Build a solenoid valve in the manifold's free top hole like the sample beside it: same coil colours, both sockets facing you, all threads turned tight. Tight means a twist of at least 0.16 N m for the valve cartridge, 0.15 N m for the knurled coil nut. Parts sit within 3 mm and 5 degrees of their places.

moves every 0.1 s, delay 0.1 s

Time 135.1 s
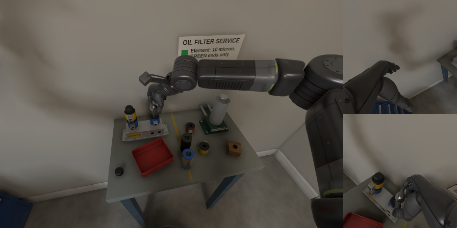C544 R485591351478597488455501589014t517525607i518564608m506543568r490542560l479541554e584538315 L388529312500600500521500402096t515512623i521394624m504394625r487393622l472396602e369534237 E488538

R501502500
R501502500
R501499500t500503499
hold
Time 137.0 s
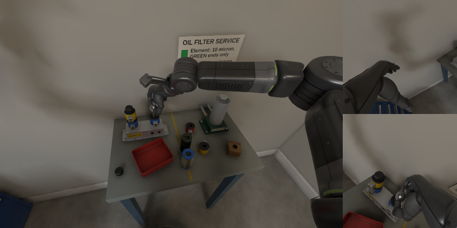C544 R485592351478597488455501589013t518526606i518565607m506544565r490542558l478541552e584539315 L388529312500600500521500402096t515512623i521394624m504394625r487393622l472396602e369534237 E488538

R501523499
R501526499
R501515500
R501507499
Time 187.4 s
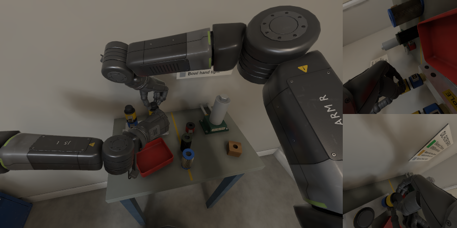C544 R486584351500600500559500581025t514526625i524565625m506565625r490541557l478541551e544520313 L487594342481531593402500480004t515467624i516440625m507455562r490457556l478458551e398559281 E488538

R501500498499438501500i500501500m500502500e557504501
R501501498499437501500t500500499
R501499498500439501500e554516498
R500498499500443501500t500499500i500501500m500501500r500500502l500499501
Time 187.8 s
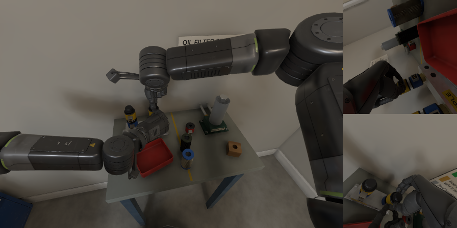C544 R486585351501600499479501598027t514525624i524567625m506568625r490541557l478541551e565522314 L487594342481531593402500480004t515467624i516440625m507455562r490457556l478458551e398560281 E488538

R500499499500449501500r500500503
R500499499500452501500t501504500i500497500m500496500r500499509l501498509
R500499500500454502500t501505500i500497500
R500499500499468502500t501505500e508517502
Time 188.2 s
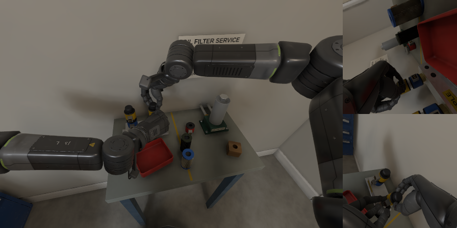C544 R486585350501600500417501556024t515527624i524566625m506565625r491540565l479539558e580532314 L487594342481531593402500480004t515467624i516440625m507455562r490457556l478458551e398560281 E488538

R500499500500499501500t501500500i500501500m501500500
R500499498500527500500t500506498i499499499m500499499r500501499l500500499
R499499498500542499500t500511497i499495499m500496498r500500497l500500497
R500499499500546500500t501512497i499494499m499494498l501500497
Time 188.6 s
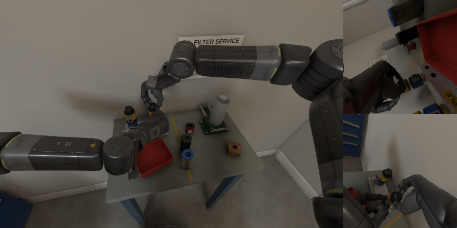C544 R486586350500600499424500566022t515528624i524566625m507565625r491540566l479539559e580531314 L487594342480531593402500479004t516467624i516440625m507455562r490457556l478458551e398560281 E488538

R499499500500551499500t502511497i499494499r500500497
R500499500500556500500t502512497i499494499m500494498r500500497l501501497
R499498499500561499500
R500498500501562499500t501513497r499500497e442489501
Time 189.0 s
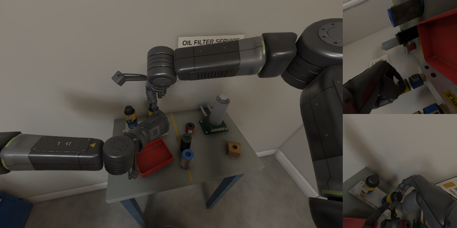C544 R486586351500600499485501599020t514529624i523565625m506563624r491540562l480540556e569523314 L487594342481531593402500479004t515467624i516440625m507455562r490457556l478458551e398560282 E488538

R500499500501562499500r499500497l500500498
R500499500500562499500
R500499499500558500500t503514496r500501497l500500498e450509498
R500498499500552500500
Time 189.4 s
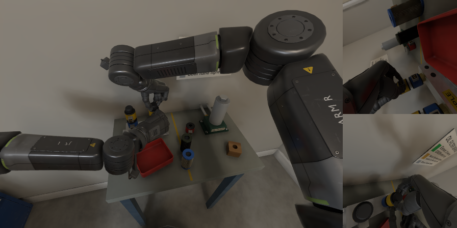C544 R486585351500600499563500578020t513528624i523564625m507563625r490540559l479540553e548522315 L487594342481531593402500479004t515467624i516440625m507455562r490457556l478458551e398560282 E488538

R501498499500527500500t502506498i500498499m500498499r500500499
R501498500499492500500t500499500i500499500m500499500r500499501l500500501
R501499500499461500500t500498500i500501500m500501500e530489501
R501499499499446501500t500498500i500502500
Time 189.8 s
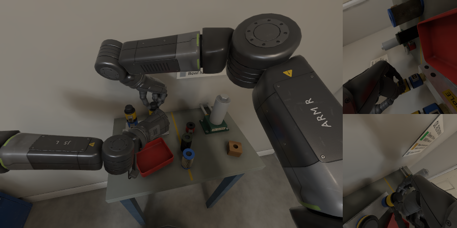C545 R486585350500600500577500564023t513527624i523564625m507564625r490540558l479540553e540523314 L488593342481531593402500480004t515467624i516440625m507455562r490457556l478458551e398559281 E488538

R501499498500440501500t500498500i500503500m500502500
R501499498500440501500t500498500i500503500m500502500e556501501
R501499499500439500500m500503500r500500501
R501499499499438500500t501499500r500500502l500500502
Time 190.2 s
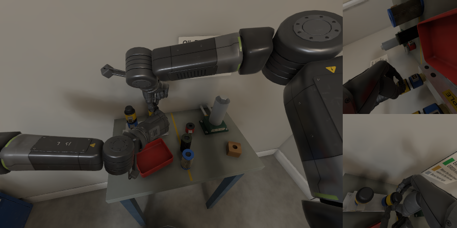C544 R485585351500600500509500600028t513524624i523567625m507566625r490540559l478540553e558521315 L487594342481531593402500480004t515467624i516440625m507455562r490457556l478458551e398560281 E488538

R501500499499441501500t502500500i500501500m500502500r500500505e548519498
R500499499500448502500
R500499499500452502500t501503500i500498500m500498500r500501505l501499505
R500499500500454501500t501505500i500496500m500496500
